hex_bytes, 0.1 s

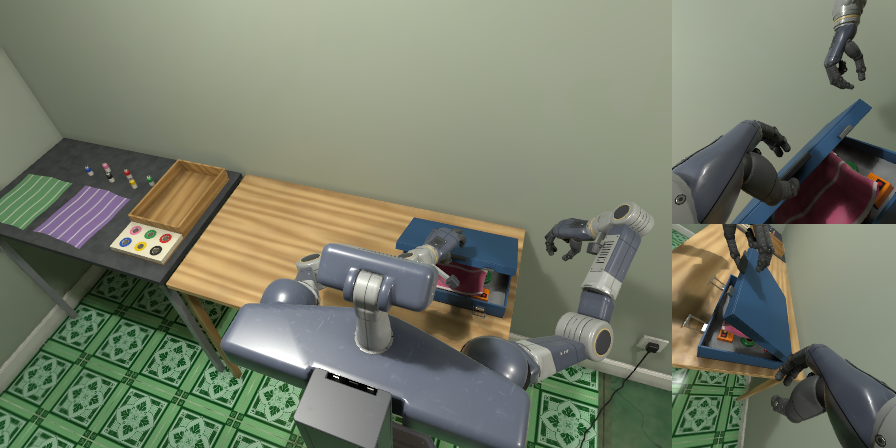R 522 1061 797, 0 100 0, -69 0 72, 20, tips 15 29 125, 24 64 126, 6 64 125, -10 40 66, -21 39 60. L 232 1040 811, 34 86 37, -57 50 -65, 39, tips 15 -19 124, 24 -73 125, 7 -74 125, -10 -40 66, -21 -39 59. Base. Camera 1250, -7 74 67, 99 10 0

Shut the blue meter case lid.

800800800800800800C978008008008008008008008008008008008008008008008298E98A684780E811990800800800800800800800800800800800800800800800800800800
